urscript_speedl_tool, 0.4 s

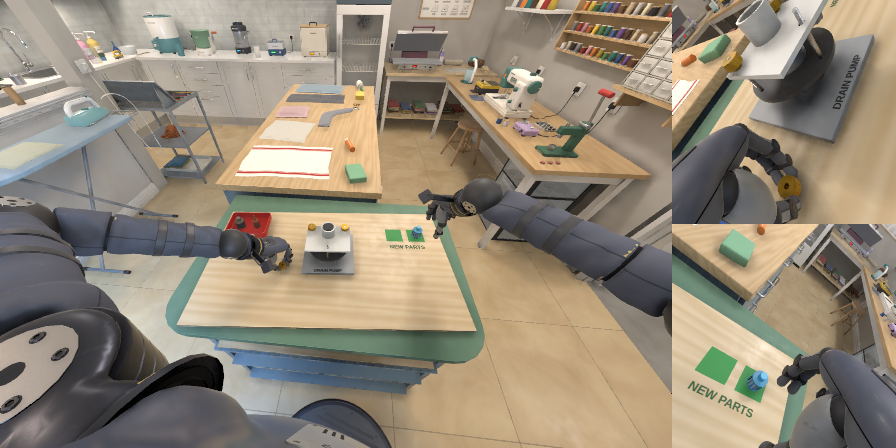R 294 483 465, 0 100 0, 12 0 99, 59, tips 14 9 124, 24 84 126, 6 83 125, -10 40 66, -21 39 59. L -176 616 414, 0 100 0, -62 0 -79, 15, tips 14 -31 124, 24 -61 125, 6 -62 125, -10 -40 63, -21 -39 57. Base. Head 22 46. Camera 646, 0 72 70, 100 0 0

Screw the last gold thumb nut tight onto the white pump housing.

speedl(in_tool([0.000, 0.000, 0.000, 0.00, 0.00, 0.00]), a=5) # right
rq_move(99) # right
set_thumb([0.000, 0.000, 0.000]) # right
set_index([0.000, 0.000, 0.000]) # right
set_middle([0.000, 0.000, 0.000]) # right
set_ring([0.000, 0.000, 0.000]) # right
set_little([0.000, 0.000, 0.000]) # right
speedl(in_tool([0.024, -0.018, -0.159, 0.00, 0.00, 0.09]), a=5) # left
rq_move(254) # left
set_thumb([0.000, 0.000, 0.000]) # left
set_index([0.000, 0.000, 0.000]) # left
set_middle([0.000, 0.000, 0.000]) # left
set_ring([0.000, 0.000, -0.005]) # left
set_little([-0.001, 0.001, -0.006]) # left
set_base([0.000, 0.000, 0.000])
set_head([0.00, 0.00])
